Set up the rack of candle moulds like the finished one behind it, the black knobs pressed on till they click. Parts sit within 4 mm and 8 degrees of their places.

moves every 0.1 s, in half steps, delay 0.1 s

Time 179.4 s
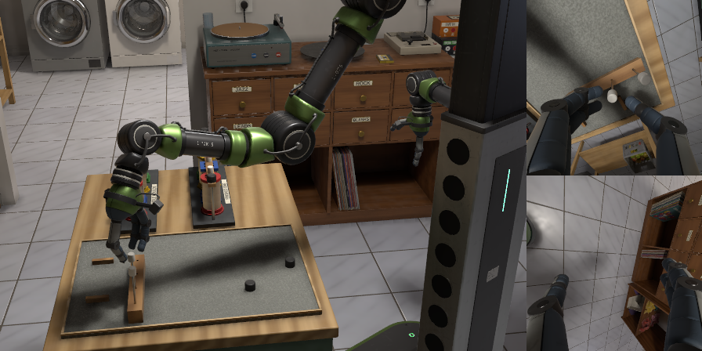C526 R621722768480586547466449579126t500425646i512574647m488574647e660660677 L435688551500600500459500409030t500524646i512477646m488476646e519647605

Lt500495500i500505500m500505500
L502500499t500495500i500505500m500505500
L502496499t500495500
Lt500495500i500505500m500505500
Lt500495500i500505500m500505500
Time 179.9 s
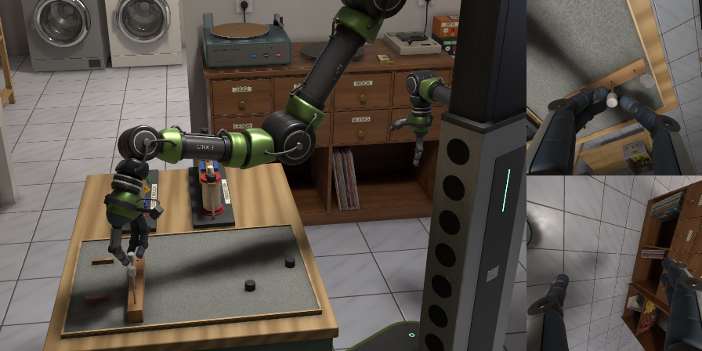C526 R621722768480586547466449579126t500425646i512574647m488574647e660660677 L434690551500600500459500409016t500516646i512484646m488483646e519647605

Lt500495500i500505500
Lt500495500i500505500m500505500
Lt500499500i500501500m500505500
Lt500497498i500502499m500502499
L503496501t500492496i500506497m500504497
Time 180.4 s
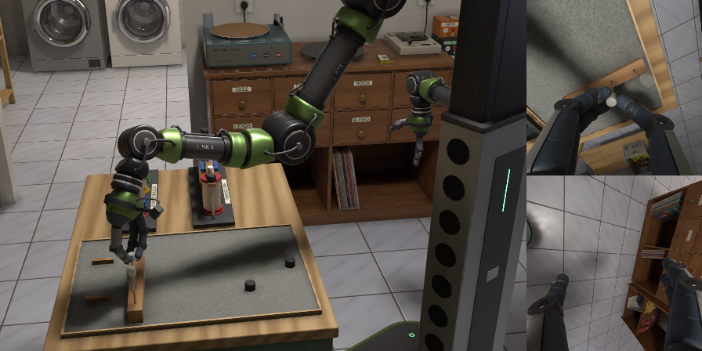C526 R621722768480586547466449579126t500425646i512574647m488574647e660660677 L434690551500600500459500409006t500511646i512488647m488488647e519647605

L503482501t500487494i500509496m500507496
L503464501t500491496i500507497m500506497
L503438501
L502420508500502500500
L497408530500508500500
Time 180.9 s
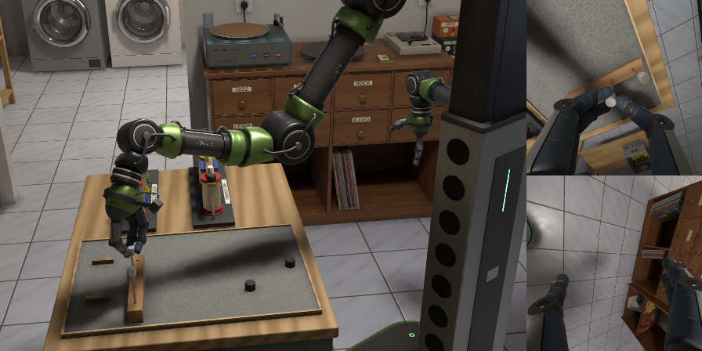C526 R621722768480586547466449579126t500425646i512574647m488574647e660660677 L435685551500600500459500409004t500510645i512489646m488489646e518646604

L493408561500514500500
L485418598500522500500
L479428627501528497500i500508497m500506498
L476444646501532497500t500491496i500509497m500507498
L474452654501534497500t500490495i500510496m500508497
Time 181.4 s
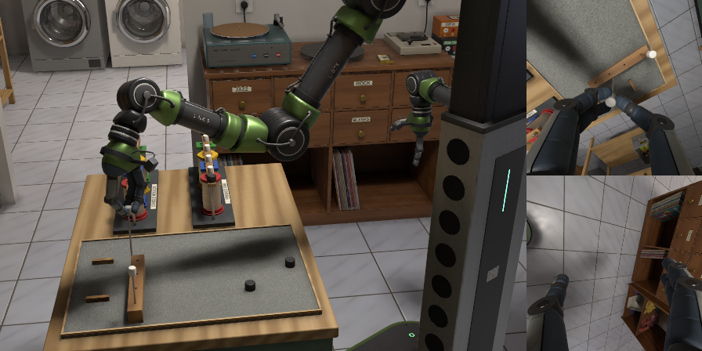C526 R621722768480586547466449579126t500425646i512574647m488574647e660660677 L432667566500600500449500414004t500509645i512488646m488489646e515646609

L475460656502534499500t500489495
L475460656502534499500
L475462656502534499500
L475460656502534499500
L474462657503534501500
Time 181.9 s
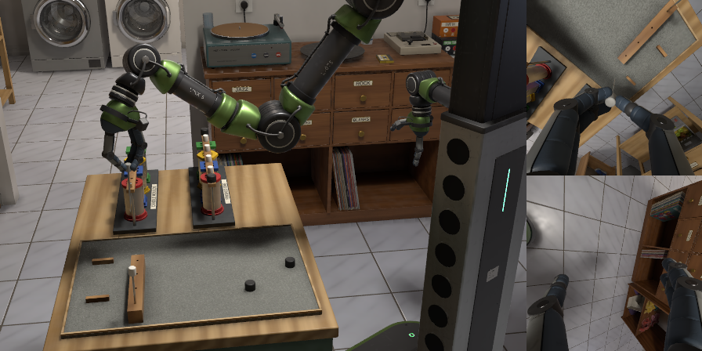C526 R621722768480586547466449579126t500425646i512574647m488574647e660660677 L426658599501600499429501430003t500509644i512489646m488489646e512646621

L474462654503532501500
L475464647502532499500
L478466637502530499500
L482470621502526499500
L486476604503522501500
